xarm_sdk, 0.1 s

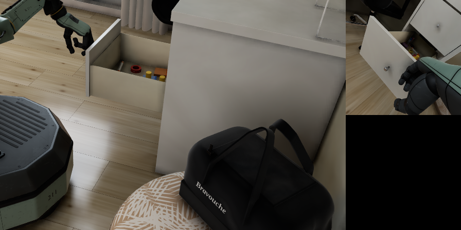R 441 -60 432, 0 -1 -100, 49 -87 1, 32, tips 19 28 148, 31 84 150, 8 75 148, -13 48 80. Camera -810 -1071 1271, 75 33 -58, 48 -87 11
arm.set_servo_cartesian([441.1, -60.2, 432.5, 179.4, 0.2, 29.7])
arm.set_gripper_position(239)
arm.move_thumb(19.5, 28.2, 148.4)
arm.move_index(31.0, 83.9, 150.3)
arm.move_middle(8.4, 75.4, 148.5)
arm.move_ring(-13.5, 48.5, 79.6)

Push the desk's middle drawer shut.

arm.set_servo_cartesian([453.5, -109.1, 432.4, 179.8, 0.0, 29.3])
arm.set_gripper_position(288)
arm.move_thumb(19.7, 27.9, 148.3)
arm.move_middle(8.4, 89.4, 150.5)
arm.move_ring(-13.5, 48.5, 79.7)
